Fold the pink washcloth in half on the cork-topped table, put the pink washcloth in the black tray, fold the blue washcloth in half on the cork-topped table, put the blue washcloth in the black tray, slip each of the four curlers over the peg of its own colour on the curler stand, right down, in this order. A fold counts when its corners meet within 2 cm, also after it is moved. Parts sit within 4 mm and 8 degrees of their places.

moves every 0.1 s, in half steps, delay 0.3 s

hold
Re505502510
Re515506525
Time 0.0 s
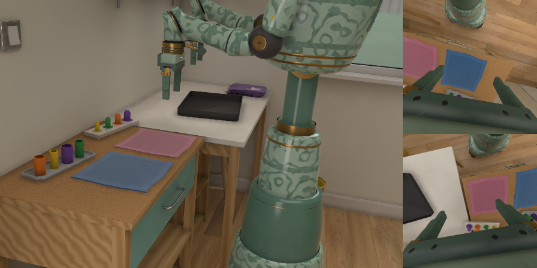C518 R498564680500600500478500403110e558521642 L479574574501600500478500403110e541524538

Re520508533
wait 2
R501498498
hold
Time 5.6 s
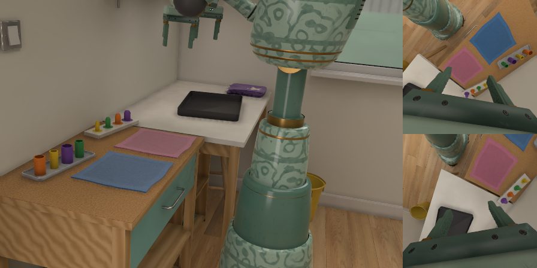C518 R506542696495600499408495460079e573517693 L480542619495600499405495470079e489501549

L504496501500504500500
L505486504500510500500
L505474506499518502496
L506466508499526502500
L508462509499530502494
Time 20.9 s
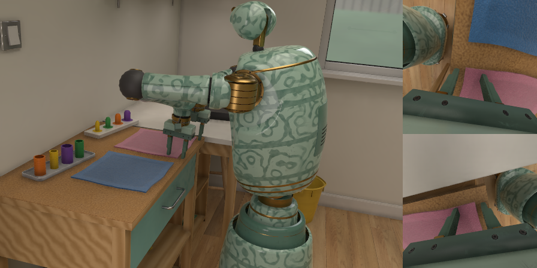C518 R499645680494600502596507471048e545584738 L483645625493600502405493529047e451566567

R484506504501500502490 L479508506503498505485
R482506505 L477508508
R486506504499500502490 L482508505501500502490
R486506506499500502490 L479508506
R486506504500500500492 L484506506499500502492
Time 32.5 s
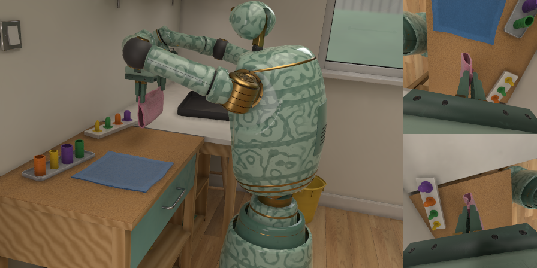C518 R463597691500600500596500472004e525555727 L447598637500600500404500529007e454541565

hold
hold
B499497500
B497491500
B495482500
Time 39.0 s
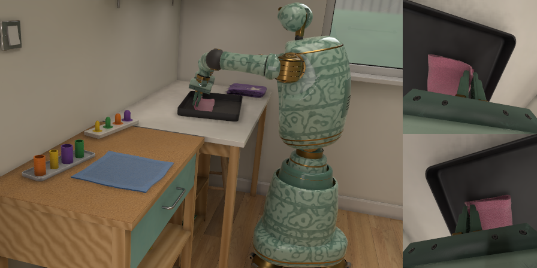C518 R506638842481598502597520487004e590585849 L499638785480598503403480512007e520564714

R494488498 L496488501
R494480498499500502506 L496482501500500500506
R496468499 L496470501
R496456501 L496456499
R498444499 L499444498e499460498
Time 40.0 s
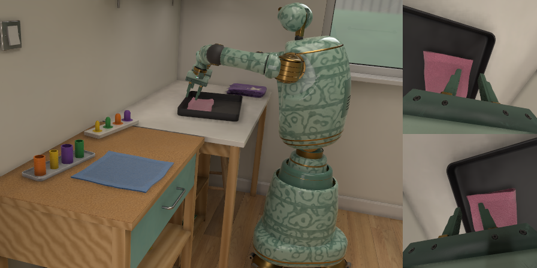C518 R502628842477597502597523488038e586581847 L495628785478597503403478512038e520559714

R502498501
hold
R503498497 L503500497
R515498484501502498500 L511500484500502500500
R532500468501506496500 L519500470500506500500
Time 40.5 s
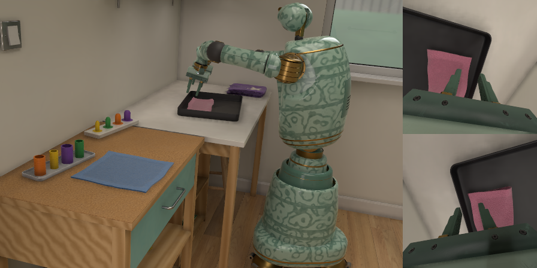C518 R502622842477597502597523487038e587578848 L495622785478598503403478512038e520556714

R551500448499510496500 L530500455499510498500
R563502435497512495503 L540500443497512495500
R569502429497512495500 L543500438497512495500
R571504427497514495500 L544500436497514495503
R572502425498514493500 L546502434498514493500
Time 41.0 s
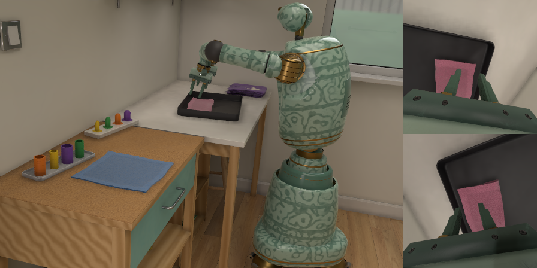C518 R509622836479598504596521483038e590579851 L499622780479598503404478516038e518555707

R572502425496514493500 L544502434498514493500
R572502425496514493500 L544502436497514495500
R573502428498514493503 L544502436497514495500
R571502427498514493500 L544502434497514495500
R572502425498512493500 L544502434497514495504
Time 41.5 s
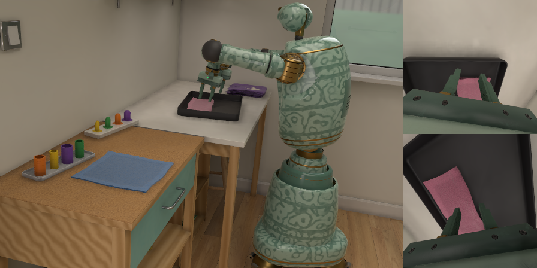C518 R530623815484599504594517470041e596577856 L513623761484599505406484530041e514552690

R572502425498512493500 L544502436495512494500
R571502427498514493500 L544502436495512494500
R568502430495514494500 L543502438497514495500
R563502435497512495504 L540500443497512495503
R549500448499510496500 L529500457497508495500
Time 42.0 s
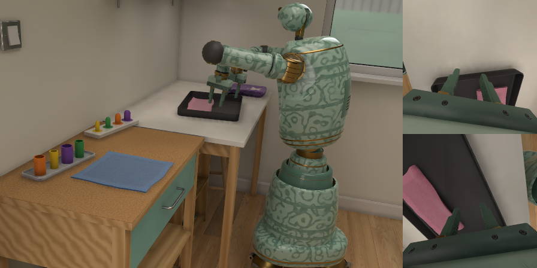C518 R549624796489599505590512458044e594572855 L525624744489599504410488542045e514552675

R533500466499506496500e480496484 L519500470499506498500
R518500482 L511500484499504498500
hold
hold
L500500500
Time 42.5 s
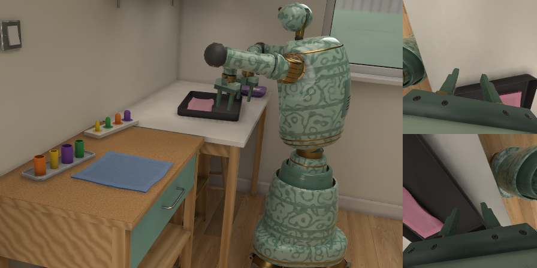C518 R562624783493600504586509450048e587568850 L533624732493600504414491550048e516552664

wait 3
B500502500
B500508502
B499517503
B498526505
B498534507
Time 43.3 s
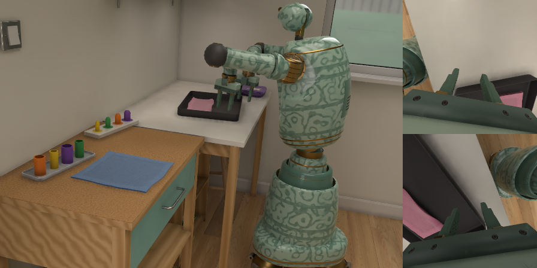C518 R562624782493600504586508450048e586568849 L534624732493600504414492550048e516553663

B498541508
B498547509
B497552510
B496556511
B496559511
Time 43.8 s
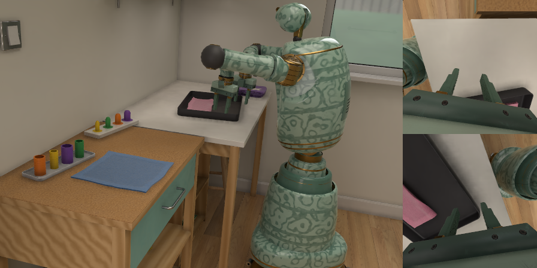C518 R556624766493600504587508452048e579568834 L528624716493600504413492548048e512553646

B497560511
B497560511
B496558511
B496555511
B497551510
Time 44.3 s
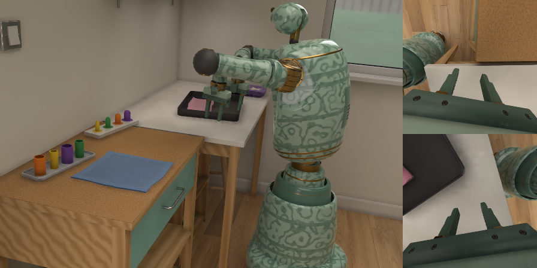C518 R544624734493600504589508456048e564568802 L518624682493600503411492545048e505553612

B498547509
B498540508
B498532507
B499524505
B499515503
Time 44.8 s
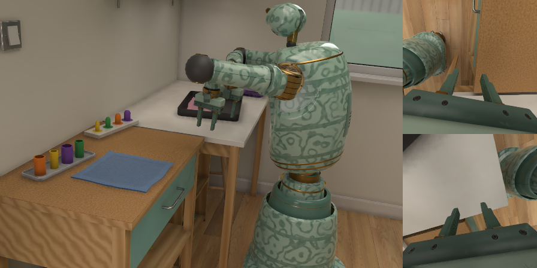C518 R533624702493600504591508459048e551568772 L510624650493600503409492541048e499553580

B500507501
B501506501
B504513502
B507524504
B510534507
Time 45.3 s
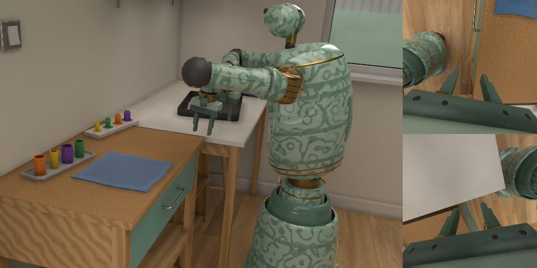C518 R530624690493600504592508461048e546568760 L507624637493600503409492540048e498553567

B513542509
B515550510
B517556510
B518560511
B519562512
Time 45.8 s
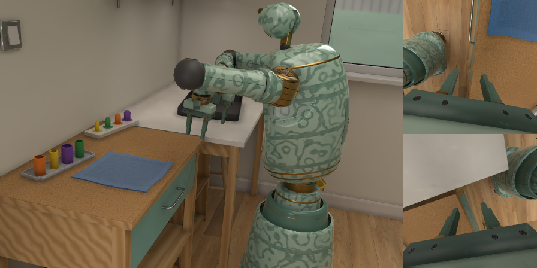C518 R521624676492600503592508462048e535568746 L499624623493600503408492538048e491553552

B519564513
B519564513
B518561512
B517557511
B515551510
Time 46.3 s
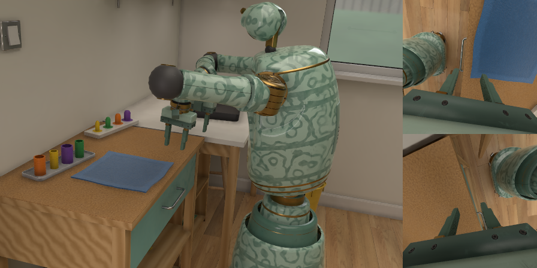C518 R500624643492600503594508466048e512568714 L481624589493600502406492534048e476553518

B514544508
B511535507
B508526505
B505516503
hold
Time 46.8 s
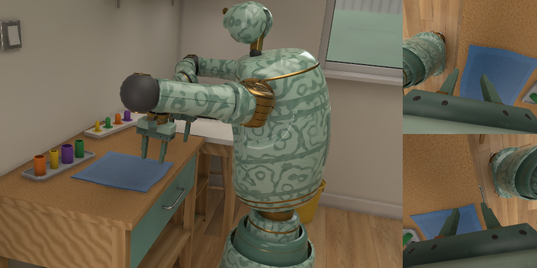C518 R483624612492600503595508470048e492568684 L466624557493600503405492530048e464553487

hold
hold
hold
hold
hold
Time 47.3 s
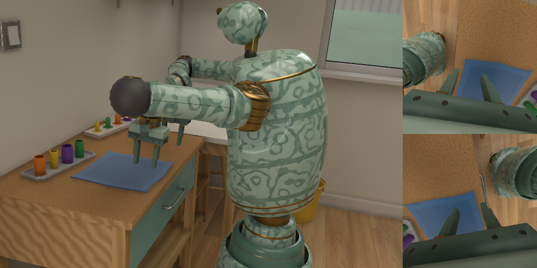C518 R479624605492600503595508471048e487568676 L463624550493600502405492529048e461553479

hold
R499520502 L502522501
R499546502 L501546502
R499566504 L499566504
R498572506 L499574504502498501500
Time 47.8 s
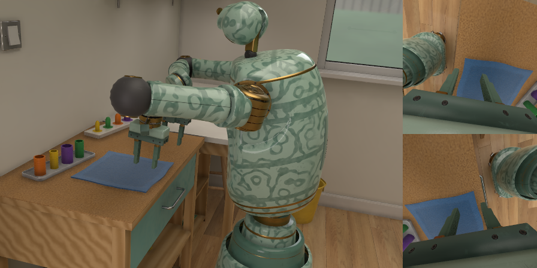C518 R479624605492600502595508471048e487568676 L463624550493600502405492529048e461553479

R499560504 L501564502
R499544502 L501546502
R500532500 L501532502
R502526501e510528501 L502524501
R502514499 L502514499
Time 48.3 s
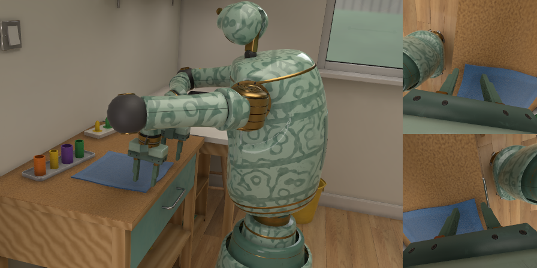C518 R479640606493600503595508471048e490581677 L462641550493600502404492528048e459564481

hold
hold
R498508501 L496508501
R493506502500500500489 L491508502499500502489
R488506505 L489508503
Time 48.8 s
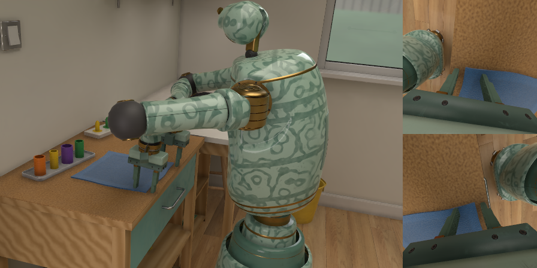C518 R479645606492600502595508471048e491586677 L463645551493600502404492528048e459567482

R484506506501500502480 L482508505501500502482
R484506506 L479506506
R486506504500500500490 L482506505501500502490
R482506505 L482506505501500502490
R486506506500500500492 L484506506501500502492
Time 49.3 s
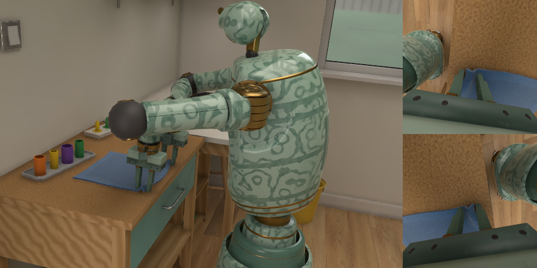C518 R477645606493600502596508471026e492586677 L462645551494600502404494529027e459567482

R486506504500500500492 L486506504499500502492
R493506504 L493506502500500500495
R493504502 L493504502
R493500502 L493500502
R488482505 L489482503
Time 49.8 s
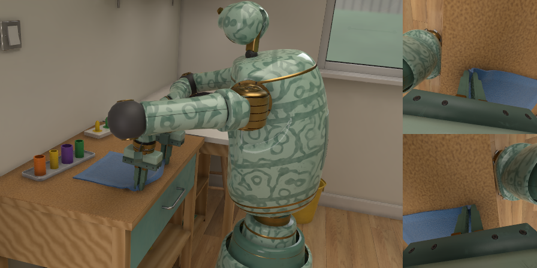C518 R474645607493600502596508472007e492586677 L458645552492600502405492529006e459568483

R481460507 L482460505
R474440509 L474440509
R464432510501500498500 L465434513499500498500
R447438516499500496500 L449440518497500495500
R434450520498500493500 L434450525496498493500
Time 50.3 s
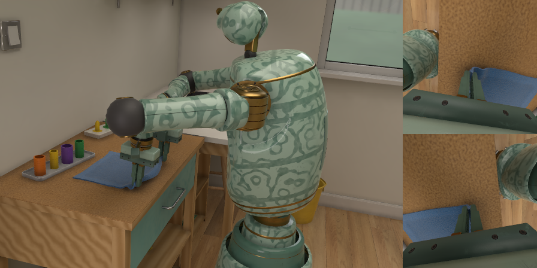C518 R471641608493600502596507471006e491582678 L456641553493600503405492529004e459565482

R426466524496500491500e493488494 L425464528496500493500
R424478524498500493500e491500487 L425478528498500493500
R427500522 L428500527499500496500
R432518520500500500500 L433518524
R447526518 L446524520
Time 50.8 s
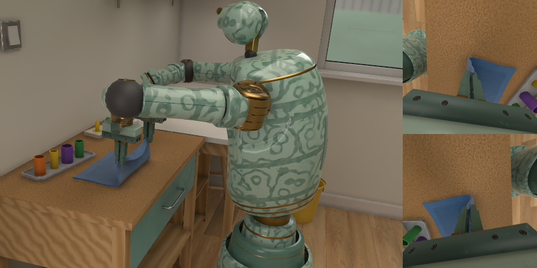C518 R456626612498600501596502472006e489572678 L440627558498600500404498529004e457556489

R463520512 L463520514
R482510505499500502500 L482512505
L496504501
hold
hold
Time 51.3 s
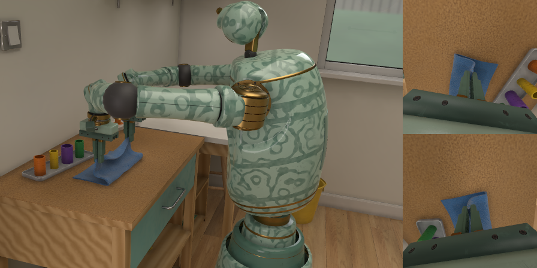C518 R440629617500600500596500471006e486576673 L424630563500600500404500529004e453561499

hold
hold
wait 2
R486514506 L489514503
R471528512 L474528505
R464536516 L467536507
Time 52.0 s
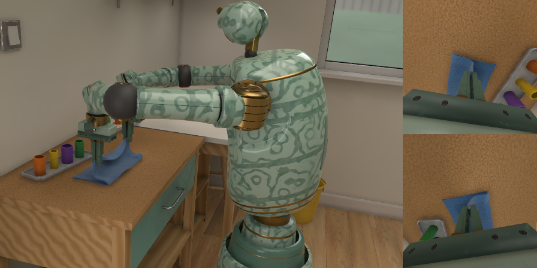C518 R439630617500600500596500471006e486577673 L423631563499600500404499529004e453561499

R464536516 L467536507500498500500
R471532512 L473532507
R479526508500500500532 L479526506500500500534
R489510503 L488512505
R496496501501500502540 L495496503500500500540
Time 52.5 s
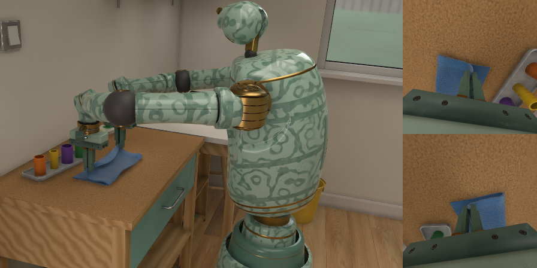C518 R431638621500600500596499471006e486581669 L416639565500600500404500528004e453567504

R498486501501500502528 L498484501499500502526
R495480503 L496480501
R491476504 L491476502
R489472503500500500492 L489472503500500500492
R484470504 L486470506
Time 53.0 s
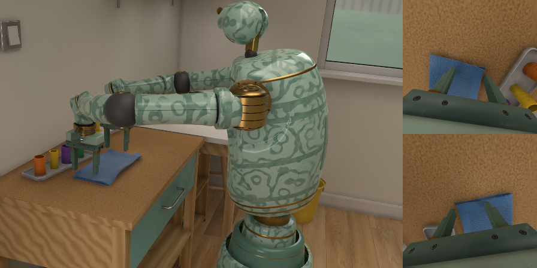C518 R429639621500600500596500471064e485583667 L413639566500600500404500529064e452569507

R482470505 L484470506
R489480503 L489480503
hold
hold
hold
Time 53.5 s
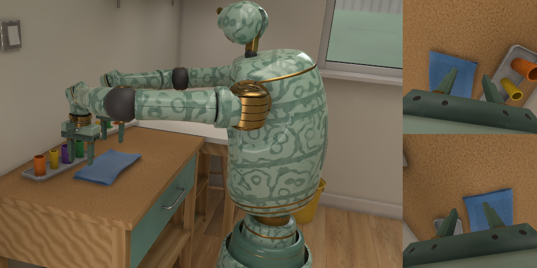C518 R424632623500600500596500471056e483578666 L409632567500600500404500529056e452565510

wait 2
R498516499497500495492 L499516502500500494492
R497534497496500491486 L497534503497500489487
R497542497497500489500 L494542505497500489500
R497538497496500491500 L497540503496500493500
R499532498 L500532500497500495500
R501528498 L500526500
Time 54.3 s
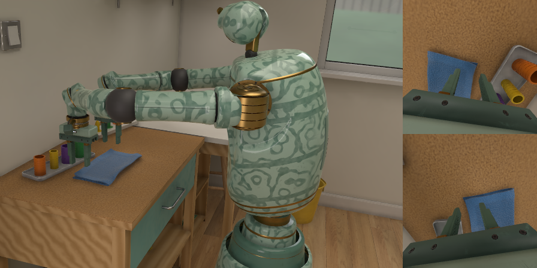C518 R424635622504600499596496471042e482580663 L408636567504600499404504528043e452568514

R502522501 L500522500
R502518499 L502518501
R505512497 L506512500
R509508498500500500491 L509508498500500500490
R511506497 L511508497
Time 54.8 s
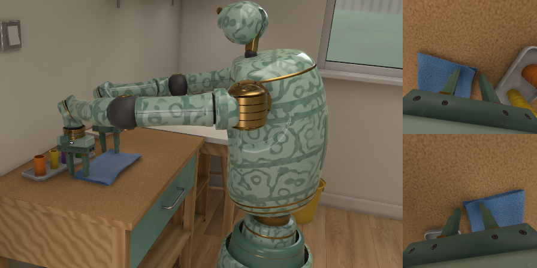C518 R423644622508600497595491472042e482584659 L408645567509600497405509528043e453574519

R513506498502500501487 L512508495499498502490
R511508497 L511510497
R509510496501500498490 L509510496502500501490
R513508498 L512510495
R513510498500500500492 L509512496500500500493e500496487
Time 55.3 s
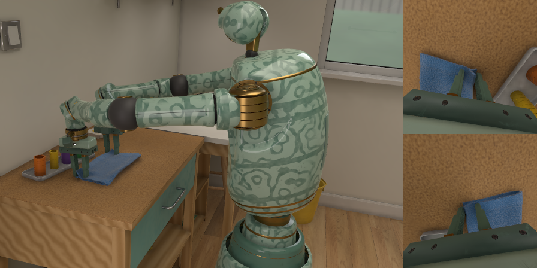C518 R425644621508600497596492472024e483585661 L410645567508600497404509528024e453574517

R513510498500500500492 L510510495498500499493
R511512499501500498495 L506510495
R508510500 L506508495
R503510503 L505506497
R503502503 L505498497
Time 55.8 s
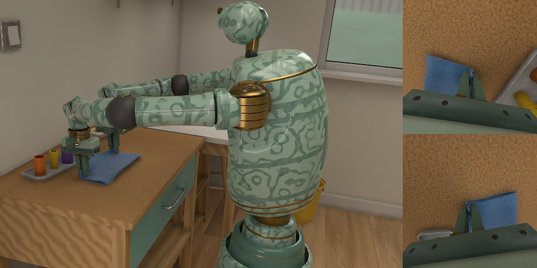C518 R427644621507600497596493471009e483585663 L412645566508600498404508528007e452572514

R505496504 L505490497
R503494503
hold
R502498501
L501498498
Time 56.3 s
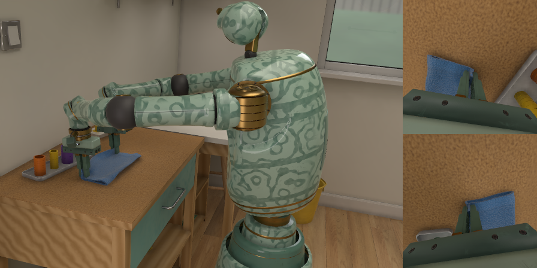C518 R428643620508600497596492472005e483585663 L412644566508600498404509528007e452572513

hold
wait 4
R509480498 L507480498
R516458496 L514458494
R523438492 L521438492499500502500
R528430491502500501500 L528430489501500502500
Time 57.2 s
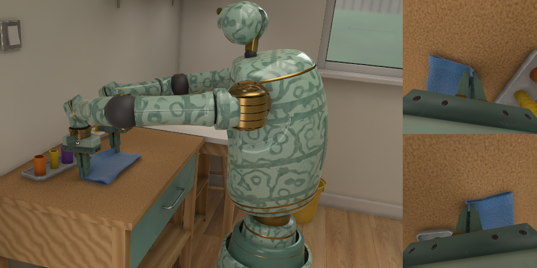C518 R428643621508600497596492472005e483584663 L412643566508600498404509528007e452571513

R534422489503500505500 L535422487502500507500
R539418488502500507500 L539418487502500509500
R539412488502500507500 L537412486502500509500
R534410489502500507500 L533410489502500507500e513438470
R525410493 L524410490e514440481
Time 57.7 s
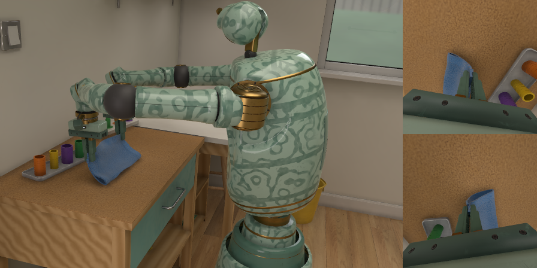C518 R434627619505600498596495471005e484575669 L418627564505600499404505528007e453561504

R516414496 L517416492e513448491
R509434498 L511434497e511458497
R507456498 L507454498
R504476499502500501500 L502476499
hold
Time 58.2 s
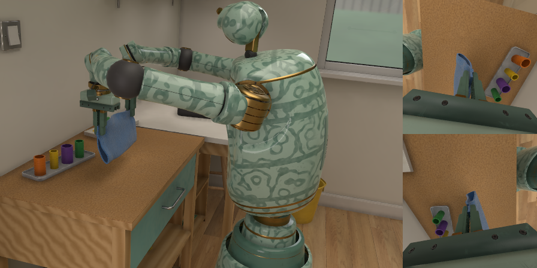C518 R442603617500600499596500472005e486558674 L426604562500600501404500528007e456546496

hold
hold
L501498498499500502500
hold
hold
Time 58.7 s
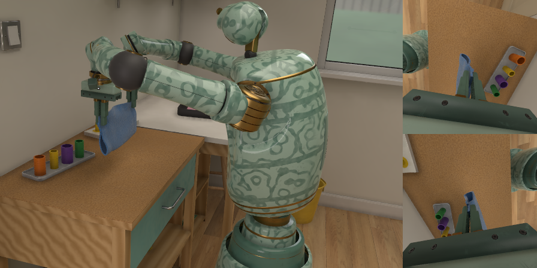C518 R442597616500600500596500472005e486554673 L427598562500600500404500528007e457542497

L500500500
hold
hold
hold
hold
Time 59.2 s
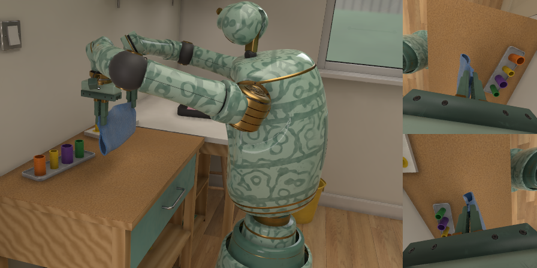C518 R442597616500600500596500472005e486554673 L427598562500600500404500528007e457542496

hold
hold
hold
hold
hold
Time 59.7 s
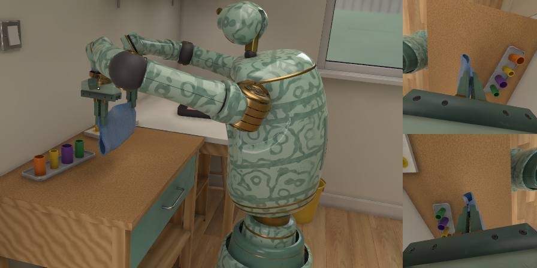C518 R442597616500600500596500472005e486554673 L427598562500600500404500528007e457542497

hold
hold
hold
hold
B500499500
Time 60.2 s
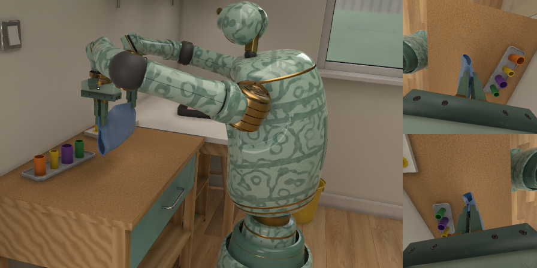C518 R442597616500600500596500472005e486554673 L427598562500600500404500528007e457542497

B498495498
B495487495
B492479492
B490472490
B487465487
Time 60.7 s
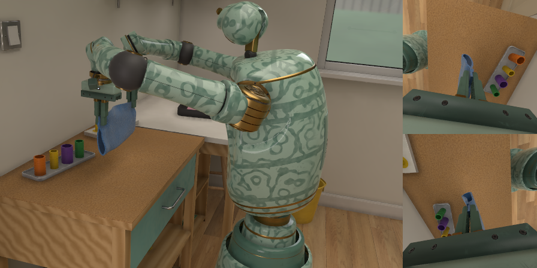C518 R443597617500600500596500471005e487554674 L427598562500600500404500528007e458542497

B484459485
R503498503 B482454484
B481451482
B481448481
B480446480
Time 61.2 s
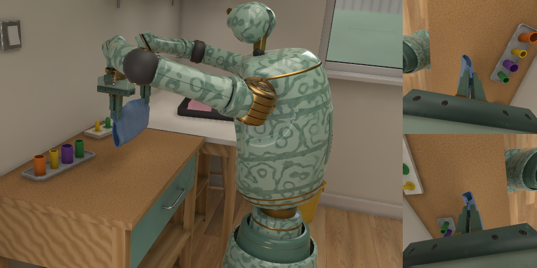C518 R454597637500600500595500468005e501554692 L436598583500600500405500532007e464542517

B479447480
B480448481
B481450482
B482454483
B484459485
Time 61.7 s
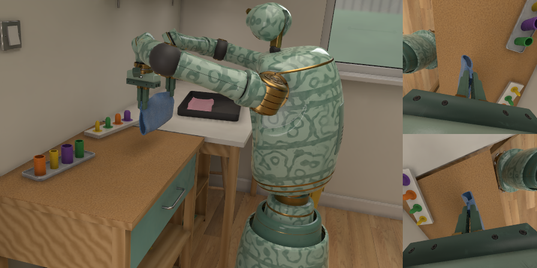C518 R476597671500600500592500461005e526554722 L454598619500600500408500539007e477542550

B487465487
B490471489
B492478492
B495486495
B498494498
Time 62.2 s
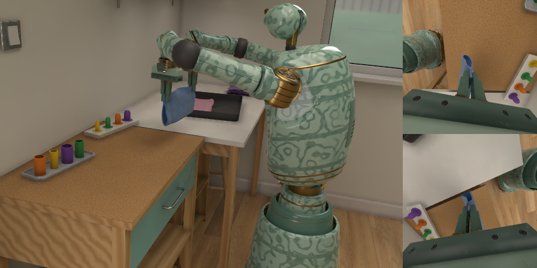C518 R495597696500600500590500456005e549554746 L470598645500600500410500544007e490542577

B499494498
B499487495
B499477491
B499466488
B498457485
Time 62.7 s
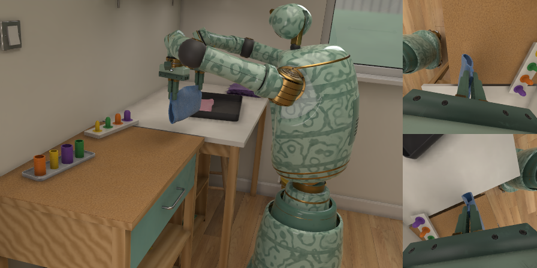C518 R502597706500600500589500454005e557554753 L476598655500600500411500546007e494542586

B497450483
B496444480
B496441479
B497439478
B497438478
